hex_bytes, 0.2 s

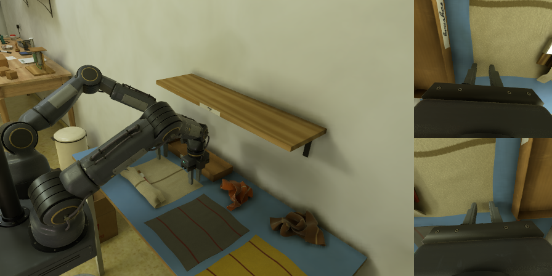R -9 756 1023, 0 100 0, 75 0 66, 28. L -164 756 1197, 0 100 0, -75 0 -66, 28. Base. Camera 784, 3 48 88, 100 -6 0

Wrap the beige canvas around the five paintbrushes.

7FF80C885800800800BEB7F7809881800800800BF6800800800
